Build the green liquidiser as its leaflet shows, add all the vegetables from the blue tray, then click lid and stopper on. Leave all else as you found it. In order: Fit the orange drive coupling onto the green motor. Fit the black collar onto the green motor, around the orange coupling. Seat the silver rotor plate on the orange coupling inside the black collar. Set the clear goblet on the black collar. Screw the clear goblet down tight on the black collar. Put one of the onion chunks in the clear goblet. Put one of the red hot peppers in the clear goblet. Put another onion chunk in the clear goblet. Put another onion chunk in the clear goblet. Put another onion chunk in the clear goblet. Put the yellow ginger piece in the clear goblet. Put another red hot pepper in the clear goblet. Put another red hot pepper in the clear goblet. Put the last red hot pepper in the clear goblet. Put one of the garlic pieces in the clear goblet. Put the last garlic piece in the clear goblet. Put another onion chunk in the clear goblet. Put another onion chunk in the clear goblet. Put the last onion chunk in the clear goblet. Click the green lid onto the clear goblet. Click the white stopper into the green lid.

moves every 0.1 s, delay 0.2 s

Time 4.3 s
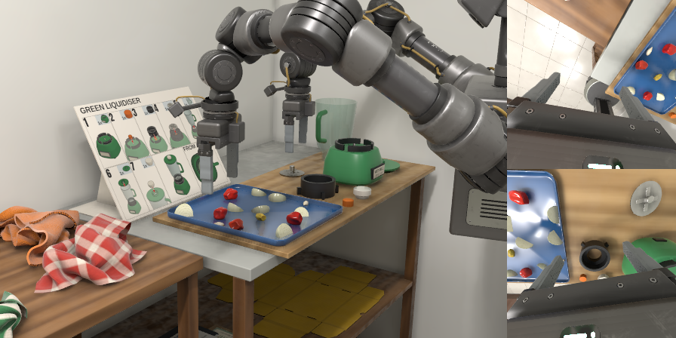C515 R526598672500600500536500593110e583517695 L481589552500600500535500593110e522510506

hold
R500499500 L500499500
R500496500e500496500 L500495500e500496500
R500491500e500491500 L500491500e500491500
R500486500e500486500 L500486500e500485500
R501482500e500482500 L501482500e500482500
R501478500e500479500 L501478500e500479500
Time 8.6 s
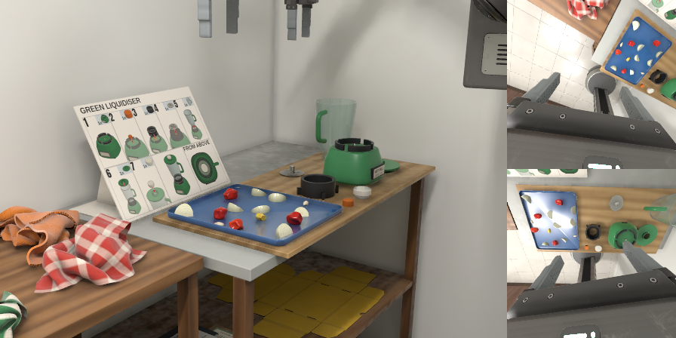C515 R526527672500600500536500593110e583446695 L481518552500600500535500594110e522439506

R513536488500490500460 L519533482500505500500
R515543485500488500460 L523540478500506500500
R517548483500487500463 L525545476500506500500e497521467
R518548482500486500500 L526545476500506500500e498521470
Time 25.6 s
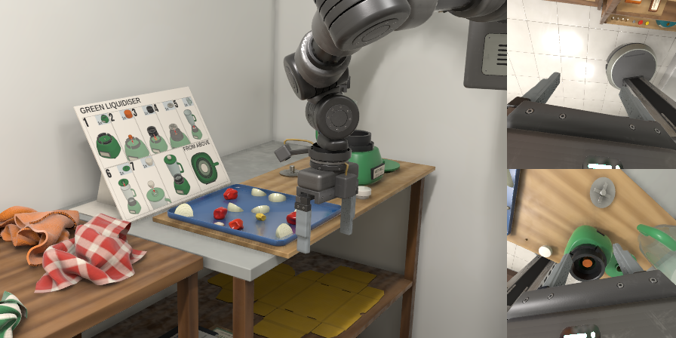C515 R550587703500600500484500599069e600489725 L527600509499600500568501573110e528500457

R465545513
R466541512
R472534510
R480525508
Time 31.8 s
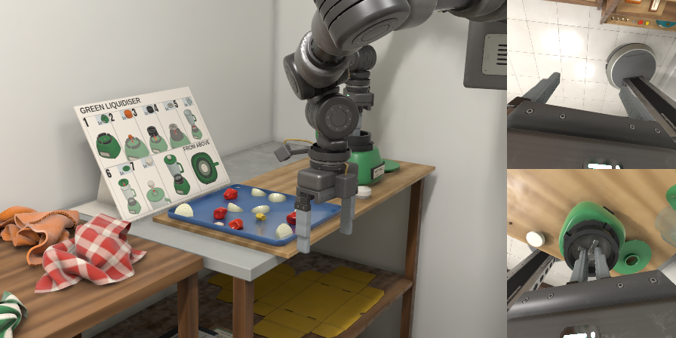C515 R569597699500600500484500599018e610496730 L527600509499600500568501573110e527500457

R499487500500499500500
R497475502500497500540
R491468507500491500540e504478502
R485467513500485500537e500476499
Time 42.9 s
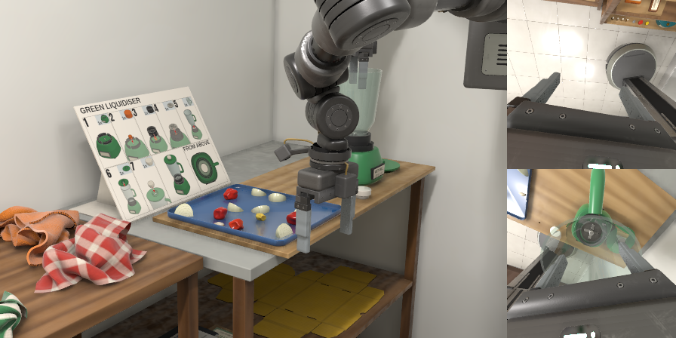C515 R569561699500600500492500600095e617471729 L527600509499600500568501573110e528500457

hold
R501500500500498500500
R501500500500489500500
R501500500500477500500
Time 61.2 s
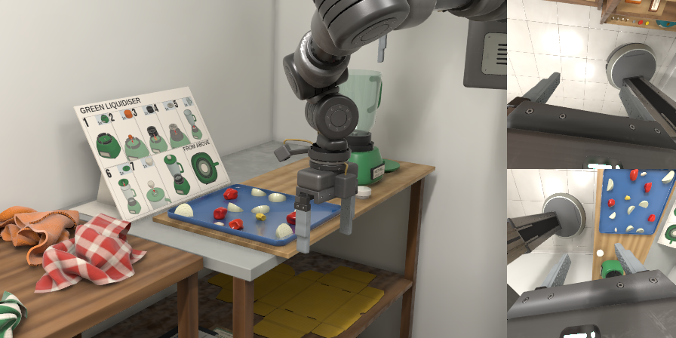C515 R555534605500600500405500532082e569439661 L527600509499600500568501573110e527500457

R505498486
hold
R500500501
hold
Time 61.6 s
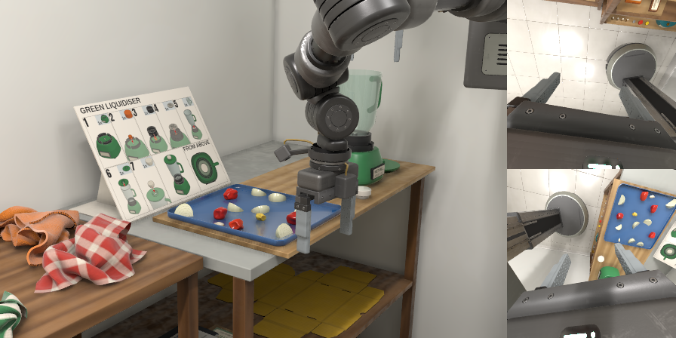C515 R559533593500600501402500519082e569437650 L527600509499600500568501573110e527500457

hold
B500500497
B500500489
B500500476
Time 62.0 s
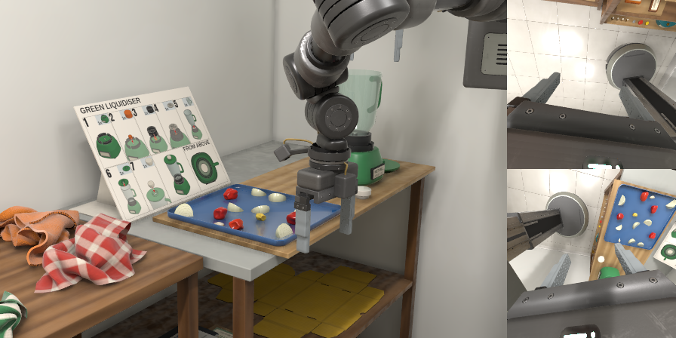C515 R559533593500600500402500519082e569437650 L527600509499600500568501573110e527500457

L500499502 B500500462
L500499503500501500500 B500500450
R501500504 B500500440
L500500502 B500500432
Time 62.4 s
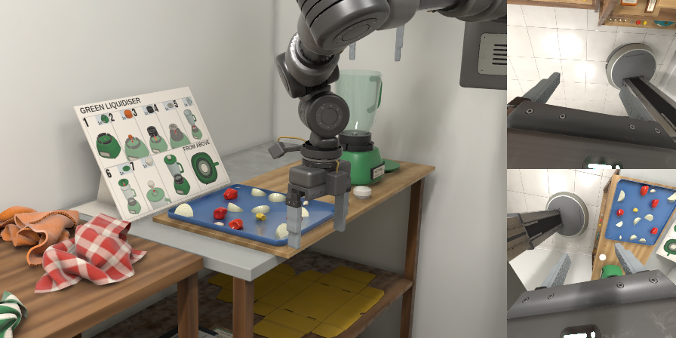C515 R561533597500600500403500525082e573437654 L524600515499600500572500569110e521500464

B500500426
L500500501 B500500422
B500500420
B500500420
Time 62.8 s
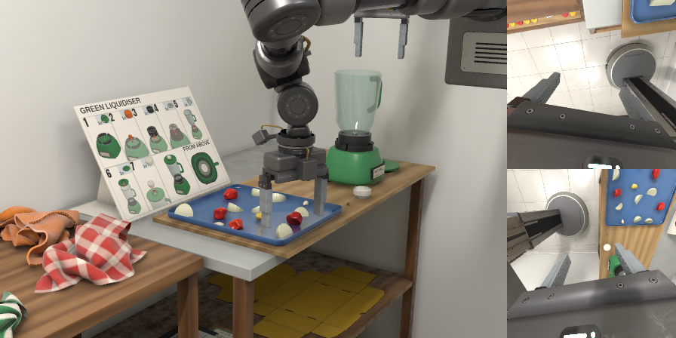C515 R567533613500600500410500543082e590437665 L514600539499600500585500553110e502500488

B500500423
B500500428
B500500435
B500500443
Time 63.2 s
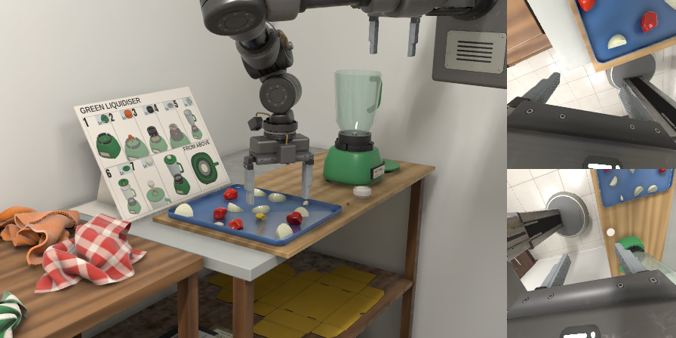C515 R577533628500600500422500562082e612437674 L510600568500600500595500533110e485500522

B500500454
L500500498 B500500466
R499500499 B500500479
hold
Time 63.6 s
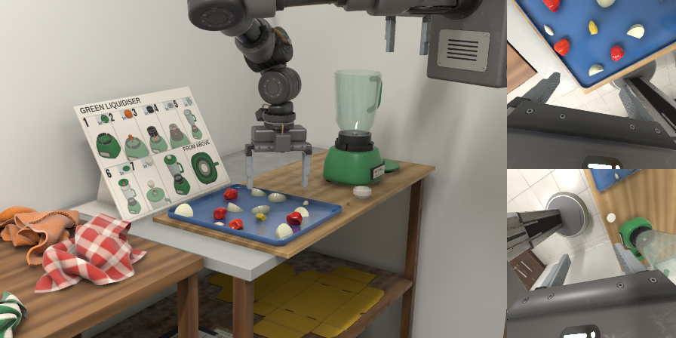C515 R587533637500600500433500574082e629437677 L510600590499600500599501516110e479500548

R499500498 L499500498
hold
hold
hold
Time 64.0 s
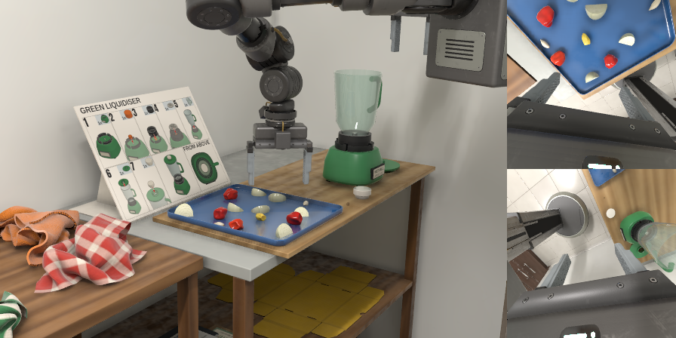C515 R590533639500600500436500577082e633437677 L511600594499600500599501512110e478500554

hold
L506505509500500500460
L512512518500500500460
L519520530500500500460
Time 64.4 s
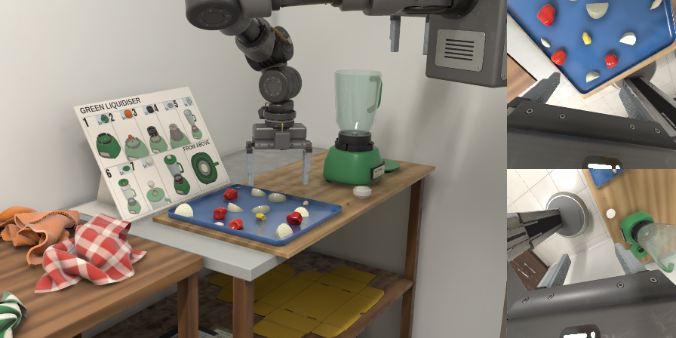C515 R589533639500600500436500577082e633437677 L511600594500600500599500513110e478500553

L523524537500500500461
L526525541
L525524538
L520519530e513514542
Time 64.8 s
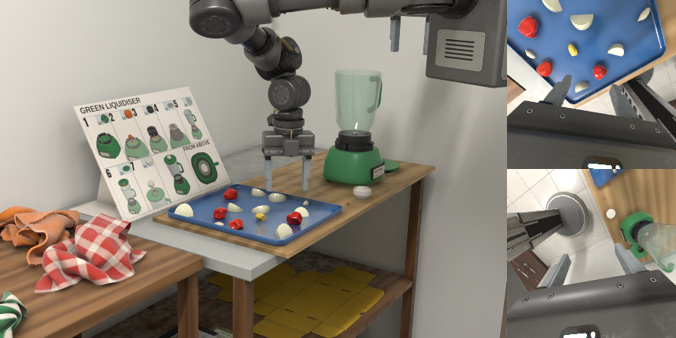C515 R589533639500600500436500577082e633437677 L517608604500600500599500513064e479505570

L514513520
L507506510
hold
L500500500
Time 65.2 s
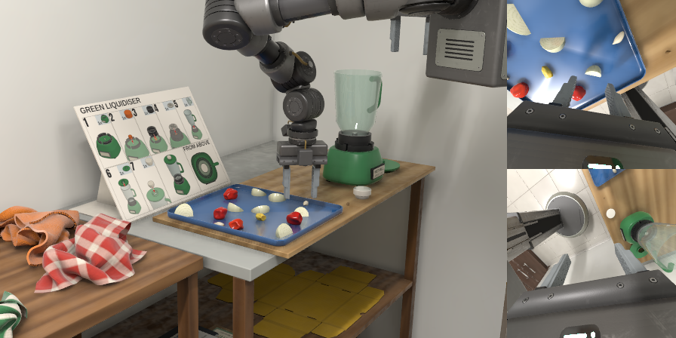C515 R589533639500600500436500577082e633437677 L526616617499600500599501513054e484512587

hold
hold
L500510498499499499500
L499521496
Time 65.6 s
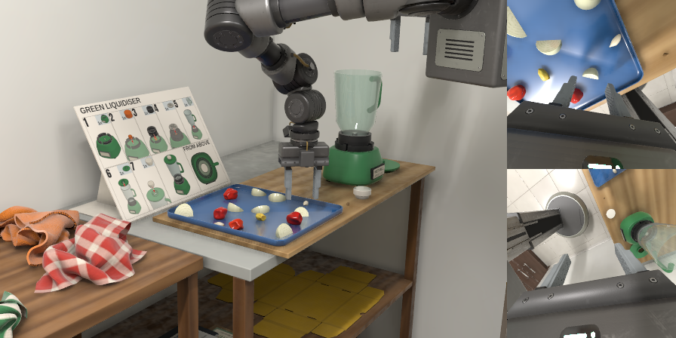C515 R589533639500600500436500577082e633437677 L526616618500600500599500513054e485512588

L499526497
L499522499
L500513500
L501505500
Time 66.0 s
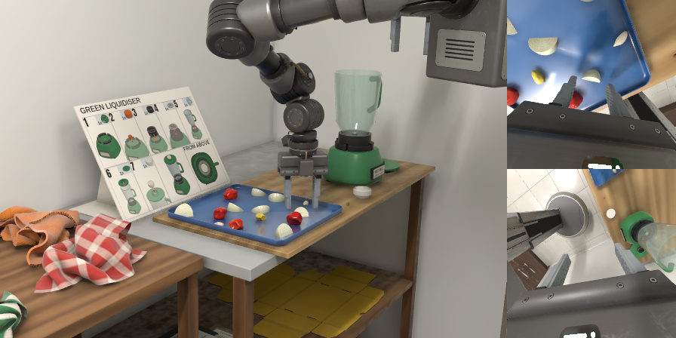C515 R589533639500600500436500577082e633437677 L526623617500600499599500513054e486517587

hold
L500500500500500500475
hold
hold
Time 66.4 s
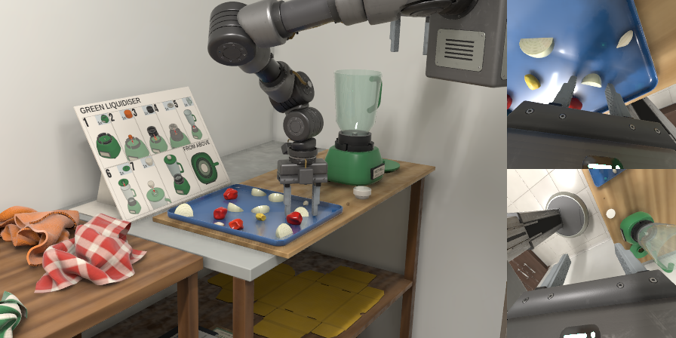C515 R589533639500600500436500577082e633437677 L526626617500600499599500513054e486519587

hold
hold
hold
hold
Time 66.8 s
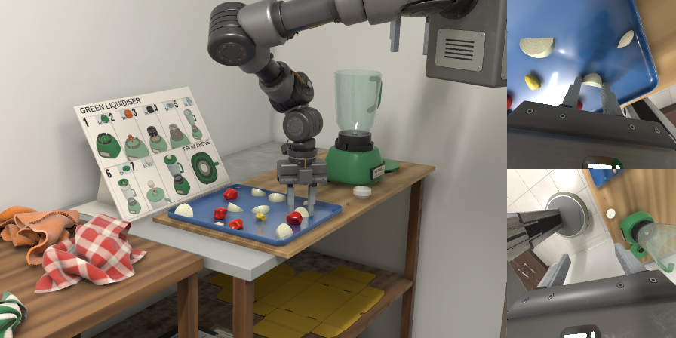C515 R589533639500600500436500577082e633437677 L526626617501600499599500513035e486519587

L501500500500500500490
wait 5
L500486500
L500472501
L504458508501501500500e495471506
L508452515500502500500e499466517
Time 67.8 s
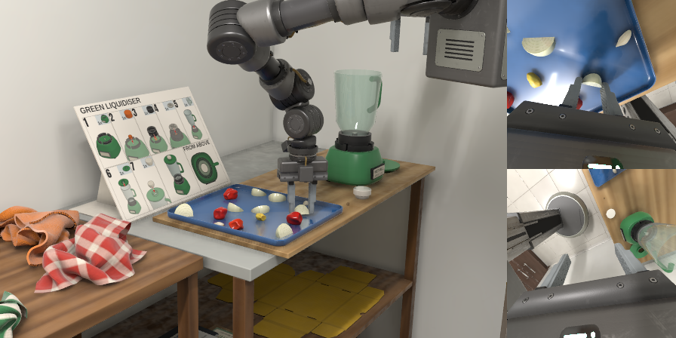C515 R589533639500600500436500577082e633437677 L526623617501600500599500513035e486519587

L513450525500504501500
L518453533499506500500
L520457537499507500500
L520457539499506500500
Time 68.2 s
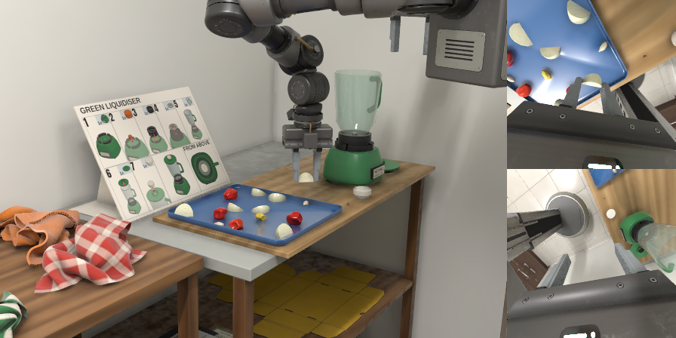C515 R589533639500600500436500577082e633437677 L530604624500600501600500510035e485506592

L520457537500506500500
L520456537500506500500e519465531
L519457536500506500500e522463529
L519457537500506500500e526456528
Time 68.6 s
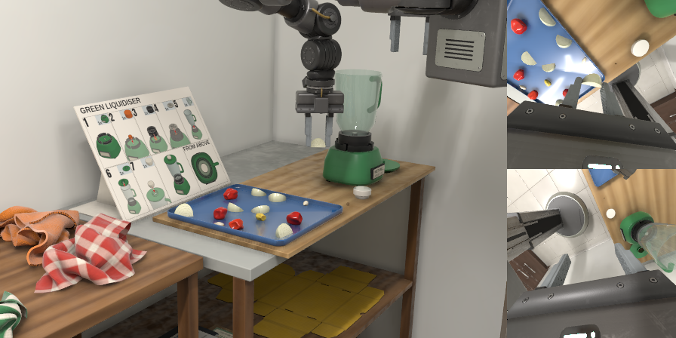C515 R589533639500600500436500577082e633437677 L538587639500600500600500501035e492494607

L519458537500507500500e527457525
L520458537500507500500e527463522
L520457537500506500500e528468520
L519458536500506500500e531465518
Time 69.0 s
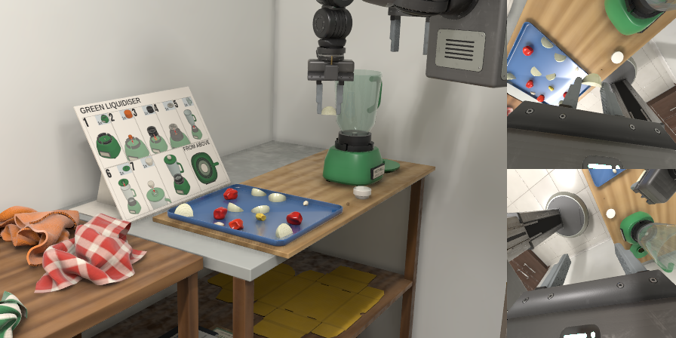C515 R589533639500600500436500577082e633437677 L545570654500600500600500491035e501477618

L520459538500506500500e536461517
L521462540500505500500
L523467544501504500500
L525476547501504500500
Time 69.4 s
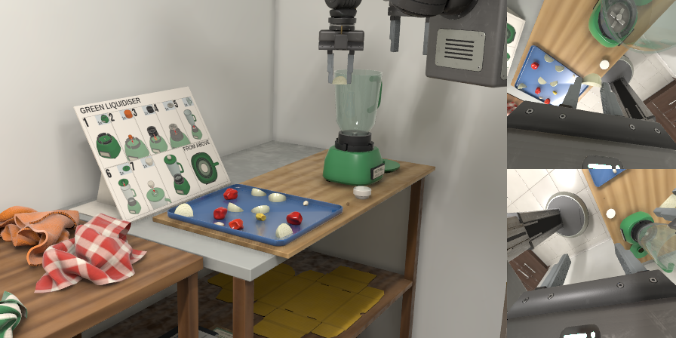C515 R589533639500600500436500577082e632437677 L554553669500600499599500483035e514463625

L526487551
L526500550
L522521542
L516539531e533529524
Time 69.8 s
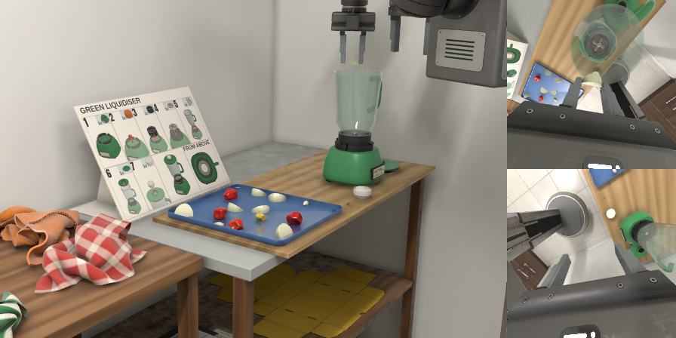C515 R589533639500600500436500577082e633437677 L564544688501600500598499479035e532458635

L507552517e515536517
L501554506e503539512
L498546499
L498533498500500500516
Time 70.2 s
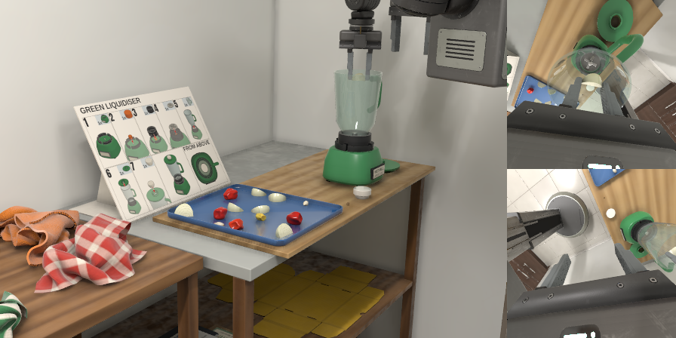C515 R590533639500600500436500577082e632437677 L570560700500600500598500479035e546468645

L500517499
hold
hold
hold
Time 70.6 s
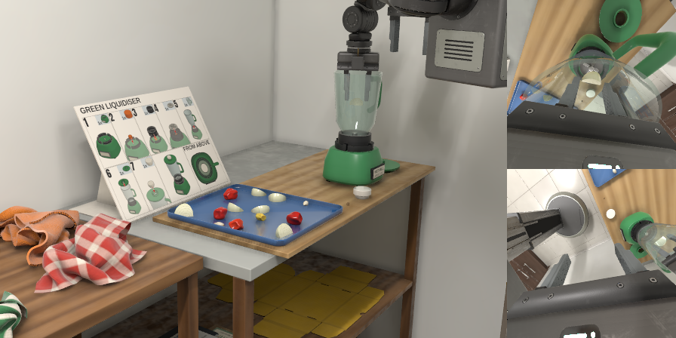C515 R589533639500600500436500577082e633437677 L569571699500600500598500479049e545479647

hold
hold
L499500500
hold
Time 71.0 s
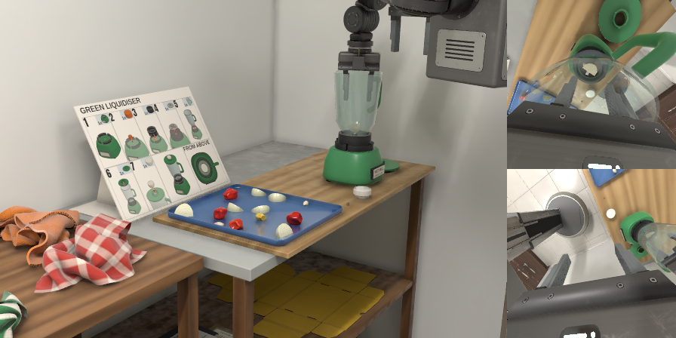C515 R589533639500600500436500577082e633437677 L570571699500600500598500479051e545479647

hold
L501491500500501500500
L500479500500502500500
L500463500501504500500
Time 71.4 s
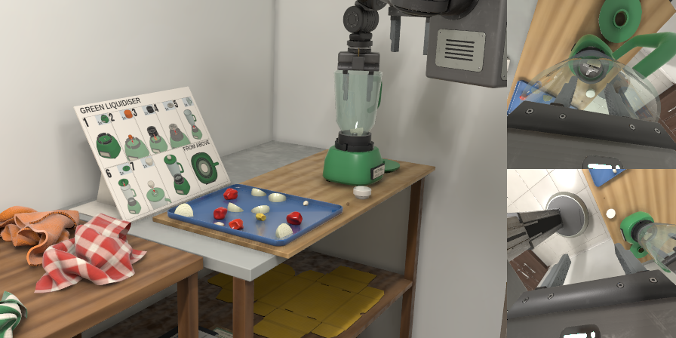C515 R589533639500600500436500577082e633437677 L569571699500600500598500479051e545479647

L500452499500505500500
L492450494500506500500
L482454489500507500500e486465484
L467470481500508500500e472471479
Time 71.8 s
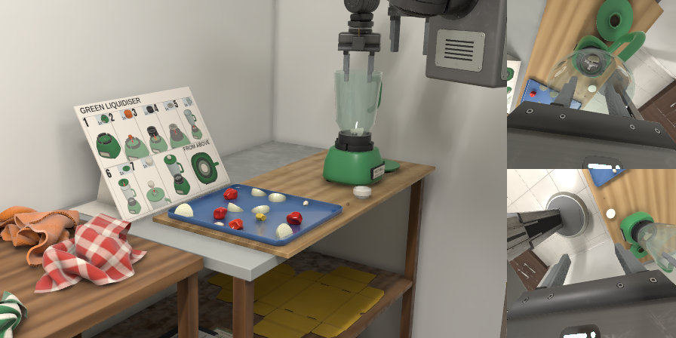C515 R589533639500600500436500577082e633437677 L569555699500600500596500473051e545470645

L456487475499507500500
L450502471499506500500
L450509472500506500495
L453518473500507500500
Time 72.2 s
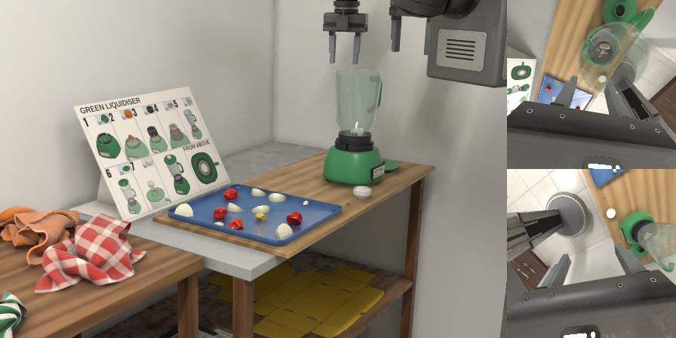C515 R590533639500600500436500577082e633437677 L556545691500600500593500464051e535459637

L458526475500507500500
L462533477499506500500e470515483
L464538479499506500500
L465541480500506500500
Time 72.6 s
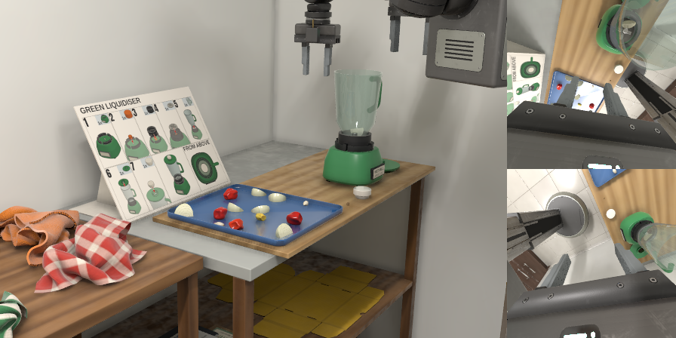C515 R589533639500600500436500577082e633437677 L537553681500600501589500455046e517461627

L466541481501506500500
L465540480500506501500
L465541480500506501500
L466541480500506500500e478532483
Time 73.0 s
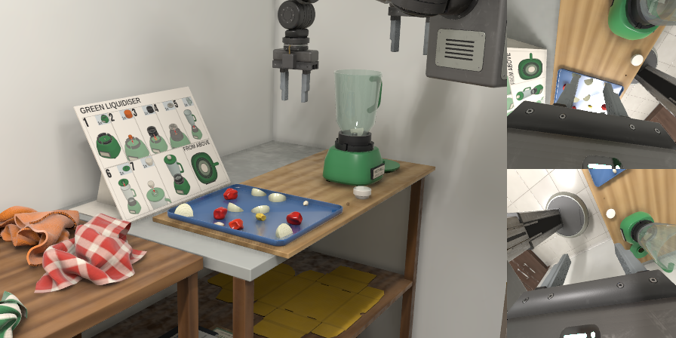C515 R589533639500600500436500577082e633437677 L523570673500600500585500448046e507470621

L466541480500506500500
L466541481500506500500e482534483
L466541481500506501500e484533483
L465541480501505501500e486531482
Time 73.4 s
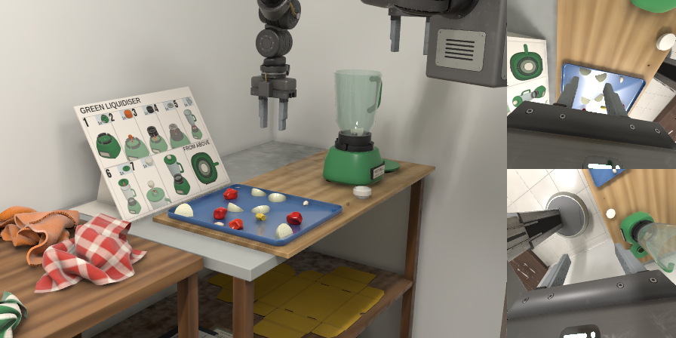C515 R589533639500600500436500577082e633437677 L509587665500600500580500440046e498482615

L465541480501506500500e488531482
L466539481500506500500e492530484
L469539481500506500500
L473532485500504501500
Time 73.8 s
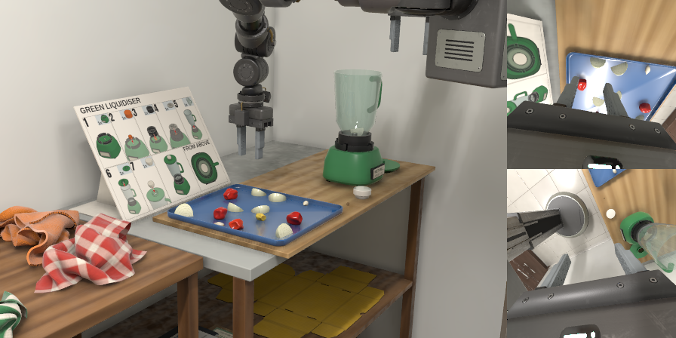C515 R589533639500600500436500577082e633437677 L494603657500600500575500434046e492495608

L480524489500503501500e498522490
L489513494501502500500
L495506496
hold
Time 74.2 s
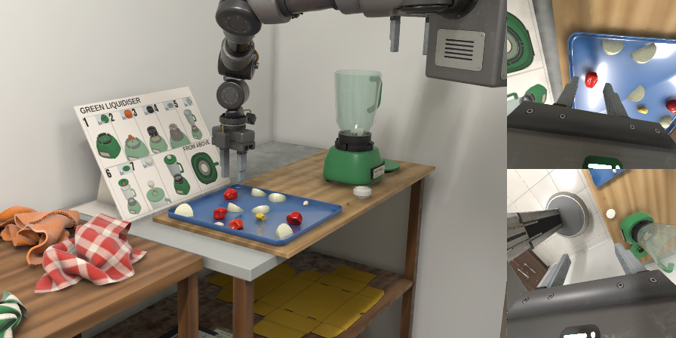C515 R589533639500600500436500577082e632437677 L484615651500600500571500430046e491506604

hold
hold
hold
hold
L501499501
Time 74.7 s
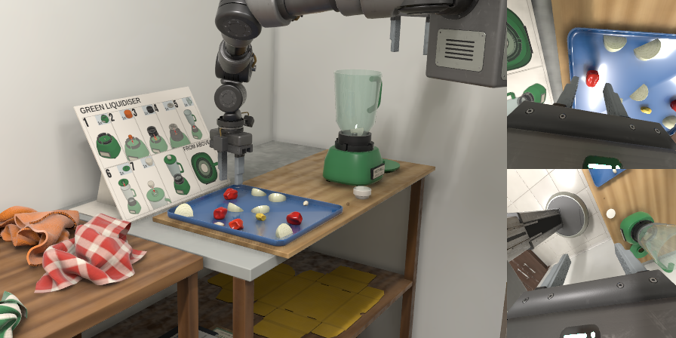C515 R589533639500600500436500577082e633437677 L484616651500600500571500429046e491508603

hold
hold
L501500500
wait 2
L499501498500496500497
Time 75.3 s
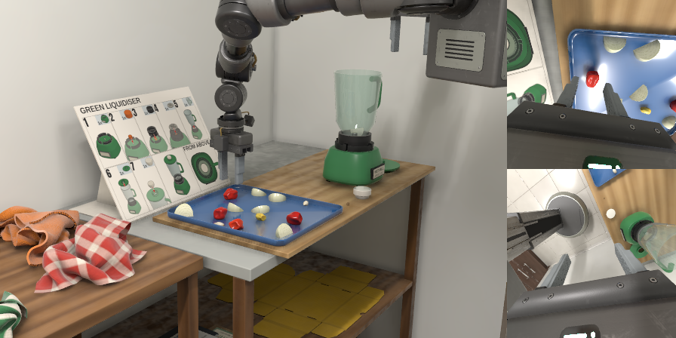C515 R589533639500600500436500577082e633437677 L484616651500600500571500429046e491508603

L499503496500493500500
L499510496500492500500
L499518497500494500500
L499523499
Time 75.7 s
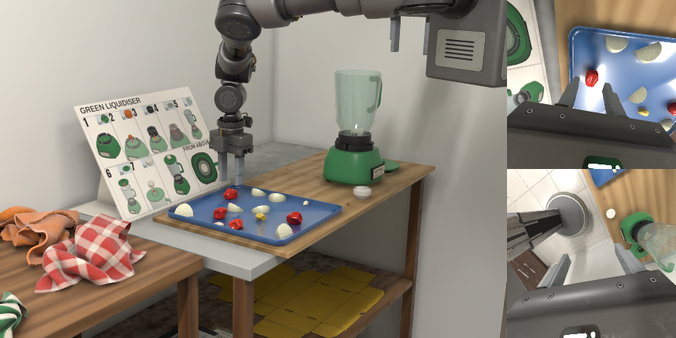C515 R589533639500600500436500577082e633437677 L484617650500600500575500434043e490508602

L500522500
L500513500
hold
hold
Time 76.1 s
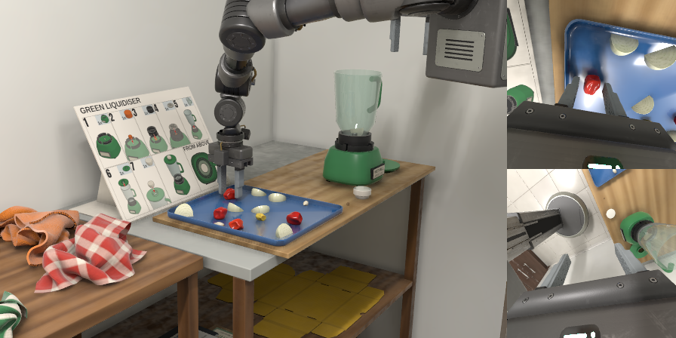C515 R589533639500600500436500577082e633437677 L483626650500600500577500437043e492515603

L501500499500500501476
hold
hold
hold
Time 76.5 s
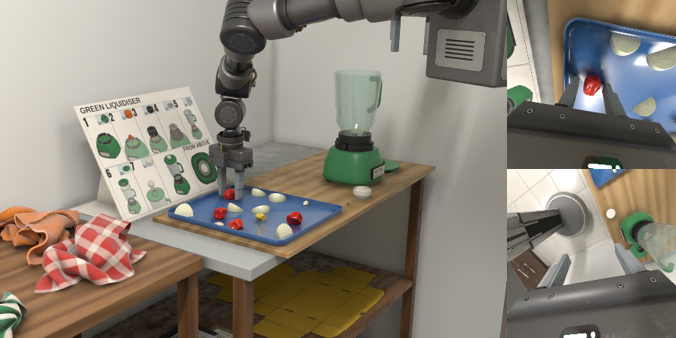C515 R589533639500600500436500577082e633437677 L483626649500600500577500437042e493515604

hold
hold
hold
L500499500500500500493
L500499500500500500504
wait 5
L500488500
L501474501
